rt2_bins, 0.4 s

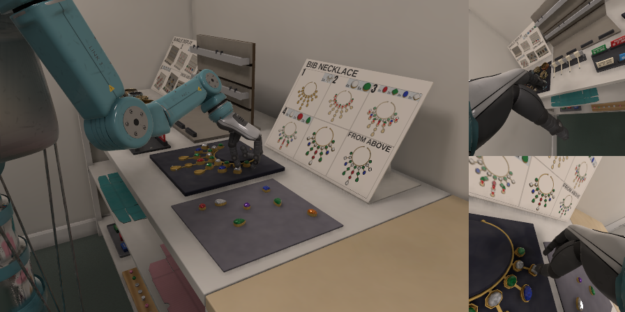R 458 -399 37, 0 0 -100, 25 -97 0, 13, tips 14 27 124, 15 67 125, 6 43 74. L 371 284 238, 0 0 -100, -100 0 0, 96, tips 15 12 123, 21 -106 124, 4 -106 125. Base. Camera -297 -807 418, 80 47 -39, 51 -86 0

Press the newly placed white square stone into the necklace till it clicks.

0 121 117 145 127 128 138 221 128 128 128 128 128 128 128 128 128 128 128 128 128 128 128 0 128 128 128 128 128 128 128 128 128 128 128 128
